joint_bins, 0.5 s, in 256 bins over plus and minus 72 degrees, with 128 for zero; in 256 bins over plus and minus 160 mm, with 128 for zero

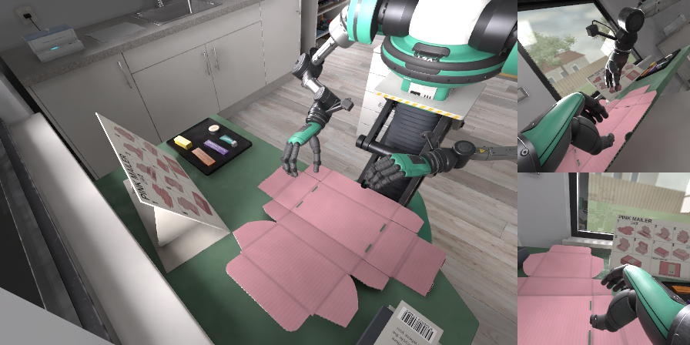R joints 12 43 -33 130 -4 -59 87, 492 -118 96, 41 42 -81, 89 -36 27, 60, tips 15 10 125, 21 84 125, 4 84 125, -12 85 122, -28 87 109. L joints -4 53 -42 131 -50 -16 80, 368 35 53, 50 -44 -74, -57 47 -67, 30, tips 15 -25 124, 21 -69 125, 4 -69 125, -12 -70 122, -28 -72 110. Torso joints 229. Base. Camera 940 192 643, -46 -53 -71, -69 72 -9

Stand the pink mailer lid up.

140 122 137 114 154 122 129 158 128 128 128 128 128 128 128 128 128 128 128 128 128 128 128 93 67 162 110 102 190 105 79 128 128 128 128 128 128 128 128 128 128 128 128 128 128 128 128 128 128 128
